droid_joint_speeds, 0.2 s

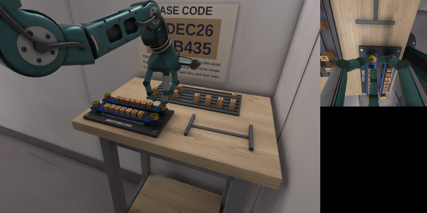R joints -28 19 82 -7 -67 -168, 491 205 76, -8 -2 -100, -96 -28 8, 31, tips 0 -24 153, 20 12 152, -21 12 153. Torso joints 823. Base. Camera 275 -286 354, 34 80 -50, 92 -40 -1

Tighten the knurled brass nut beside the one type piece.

[0.00, 0.01, -0.04, 0.00, 0.02, 0.00, 0.79, 0.000, 0.000, 0.000, 0.000, 0.000, 0.000, 0.000, 0.000, 0.000, 0.000, 0.000, 0.000, 0.00]
